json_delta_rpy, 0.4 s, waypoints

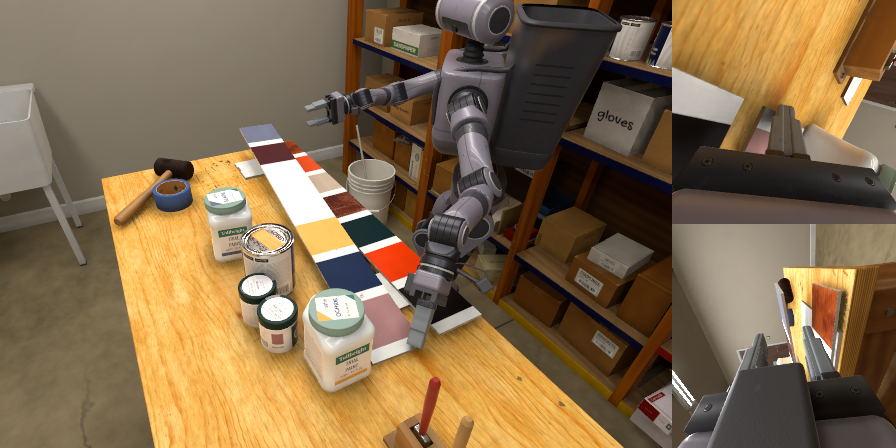R 551 172 1058, 72 67 -15, -5 -17 -98, 46. L 78 949 974, 10 69 -72, 25 68 69, 0. Camera 88 1484 1588, 22 -79 -57, -96 -28 2

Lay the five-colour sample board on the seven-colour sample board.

{"right": {"position": {"x": 0.7, "y": 3.6, "z": -1.4}, "rotation": {"roll": -0.3, "pitch": 0.1, "yaw": 0.0}}, "left": {"position": {"x": -0.2, "y": 9.0, "z": -20.6}, "rotation": {"roll": -1.9, "pitch": 0.7, "yaw": 0.7}}}
